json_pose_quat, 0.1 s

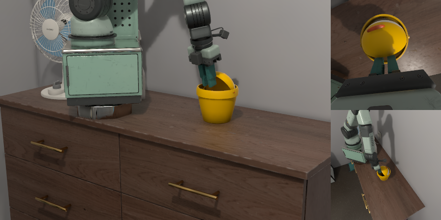R 180 334 136, -15 21 -97, 80 60 0, 15. Camera 1851 2 511, -96 11 -27, 12 99 -1
{"arm": {"position": [0.180, 0.334, 0.136], "rotation": [0.115, -0.446, -0.886, -0.059], "gripper": 0.015}}

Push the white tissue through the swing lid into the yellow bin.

{"arm": {"position": [0.187, 0.325, 0.170], "rotation": [0.187, -0.440, -0.873, -0.093], "gripper": 0.031}}
